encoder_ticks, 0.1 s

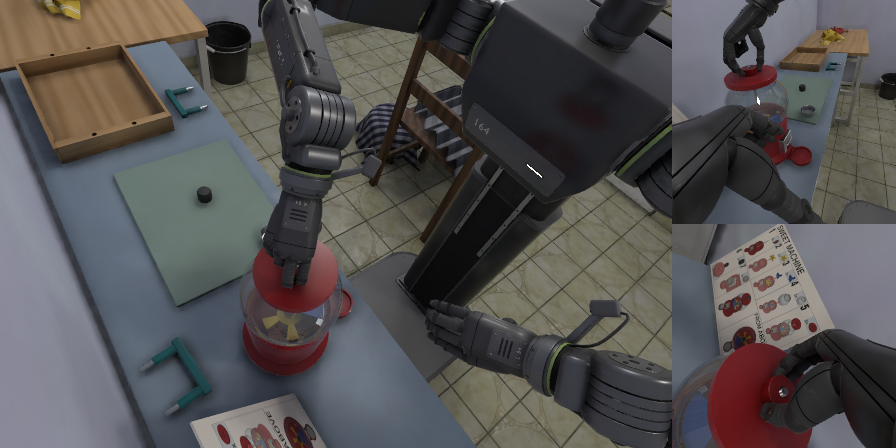R joints 98 35 -99 106 75 -51 33, 527 -25 1050, 1 0 -100, 71 70 0, 26, tips 14 19 104, 19 56 105, 4 58 105, -9 36 47, -18 35 43. L joints 100 77 -110 125 127 -46 -9, 364 163 1041, -43 -38 -82, -65 76 0, 81, tips 13 10 103, 18 -89 104, 3 -90 105, -11 -90 102, -24 -88 86. Torso joints 763. Base. Camera 704 176 1528, -45 -39 -80, -80 59 16
3166,2451,917,3253,2907,1469,2420,26,14,19,104,19,56,105,4,58,105,-9,36,47,-18,35,43,3181,2920,801,3466,3491,1527,1941,81,13,10,103,18,-89,104,3,-90,105,-11,-90,102,-24,-88,86,763,0,0,2048

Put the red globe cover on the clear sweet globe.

3160,2452,914,3254,2899,1473,2422,11,15,41,98,18,45,102,5,47,101,-9,36,47,-18,34,43,3181,2920,801,3466,3491,1527,1941,81,13,10,103,18,-89,104,3,-90,105,-11,-90,102,-24,-88,86,763,0,0,2048
